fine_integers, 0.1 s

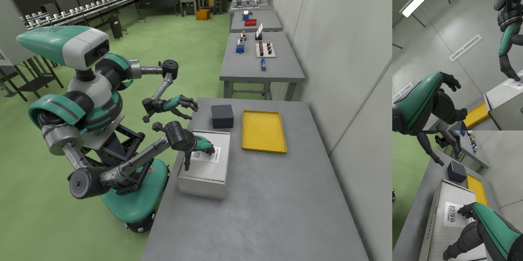R 599 -196 133, -4 -8 -100, 41 91 -9, 96, tips 15 -9 124, 21 102 125, 3 104 125, -13 103 122, -28 102 104. L 536 21 177, 87 -2 -50, -50 2 -87, 50, tips 15 -14 124, 24 -79 125, 6 -80 125, -10 -40 66, -21 -38 59. Base. Camera 737 -613 684, -21 70 -68, 97 22 -8
59870,-19641,13273,-6547,-30486,1420,9600,1526,-864,12413,2064,10208,12510,280,10428,12487,-1264,10285,12183,-2797,10171,10364,53622,2056,17741,-15571,16085,-9255,4975,1455,-1443,12410,2398,-7877,12514,636,-7959,12514,-968,-3989,6592,-2105,-3847,5916,0,0,0

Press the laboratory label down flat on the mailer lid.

57274,-19758,12832,-6476,-30350,1596,9542,1452,-786,12395,2072,10293,12542,468,10128,12584,-1258,10324,12114,-2788,10217,10408,53686,2051,17710,-15586,16058,-9233,4996,1463,-1424,12410,2396,-7888,12513,633,-7965,12510,-973,-3980,6594,-2078,-3850,5917,6,13,3
